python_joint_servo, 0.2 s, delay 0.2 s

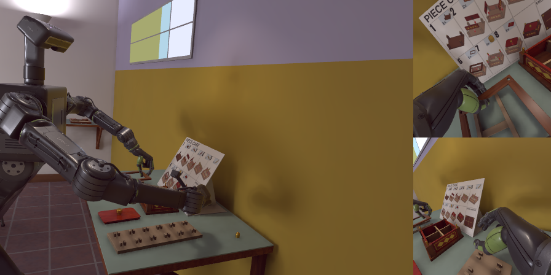R joints 59 33 -72 53 -30 52 133, 584 -95 124, -24 77 -60, 79 51 34, 30, tips 15 25 124, 24 70 126, 6 70 126, -10 40 66, -22 39 60. L joints 49 84 -76 116 41 -41 68, 428 383 74, 2 -12 -99, -98 -20 0, 13, tips 16 -32 125, 21 -61 125, 3 -59 126, -10 -40 66, -22 -39 60. Torso joints 455. Base. Camera 389 -1193 535, 21 97 -15, 98 -20 10
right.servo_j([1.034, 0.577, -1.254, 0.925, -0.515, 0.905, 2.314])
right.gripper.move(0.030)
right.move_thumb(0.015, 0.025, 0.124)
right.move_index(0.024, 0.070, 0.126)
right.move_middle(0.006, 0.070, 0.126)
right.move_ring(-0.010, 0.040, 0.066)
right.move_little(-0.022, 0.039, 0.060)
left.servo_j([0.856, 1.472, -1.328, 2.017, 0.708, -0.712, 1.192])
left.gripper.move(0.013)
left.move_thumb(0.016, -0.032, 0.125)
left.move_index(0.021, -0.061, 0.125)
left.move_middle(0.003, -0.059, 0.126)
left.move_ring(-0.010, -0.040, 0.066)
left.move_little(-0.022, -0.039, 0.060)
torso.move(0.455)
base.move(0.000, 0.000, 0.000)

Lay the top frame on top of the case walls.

right.servo_j([1.035, 0.578, -1.254, 0.927, -0.515, 0.904, 2.315])
right.move_thumb(0.015, 0.024, 0.124)
right.move_index(0.024, 0.069, 0.126)
right.move_middle(0.006, 0.070, 0.125)
right.move_little(-0.021, 0.039, 0.060)
left.servo_j([1.074, 1.306, -1.339, 2.084, 0.778, -1.015, 1.231])
left.gripper.move(0.000)
left.move_thumb(0.017, -0.047, 0.121)
left.move_index(0.020, -0.053, 0.123)
left.move_middle(0.004, -0.053, 0.123)
left.move_little(-0.021, -0.039, 0.060)
